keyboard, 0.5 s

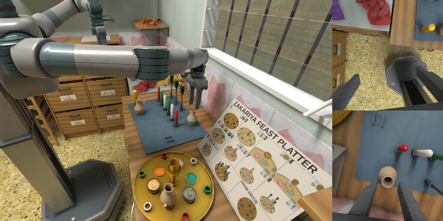R 150 486 751, 0 100 0, -42 0 91, 47. L -400 308 1082, 0 100 0, 51 0 -86, 128. Base. Camera 633, 0 57 82, 100 0 0

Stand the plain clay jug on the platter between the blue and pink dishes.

R> f39 w1
